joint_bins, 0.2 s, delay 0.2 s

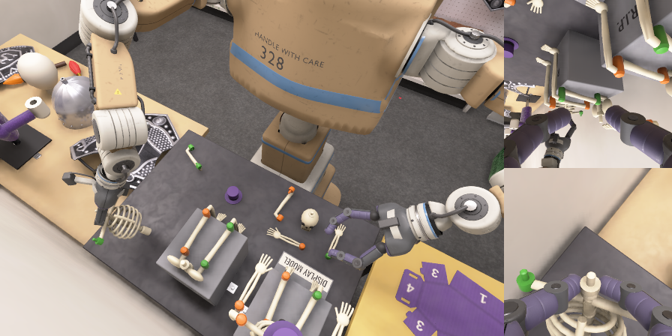R joints 102 8 -125 67 -67 -7 -64, 568 -263 153, 39 -31 -86, -79 -60 -14, 10, tips 0 -12 145, 0 15 146. L joints 90 82 -91 131 -39 6 -7, 377 240 252, 40 -65 -64, 85 53 0, 28, tips 0 23 146, 0 -22 147. Torso joints 524. Base. Camera 610 195 832, -43 -27 -86, -52 85 0

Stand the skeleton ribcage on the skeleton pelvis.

142 129 126 156 144 105 108 0 128 128 128 128 128 128 128 128 128 128 128 128 128 58 128 128 128 128 128 128 128 128 128 128
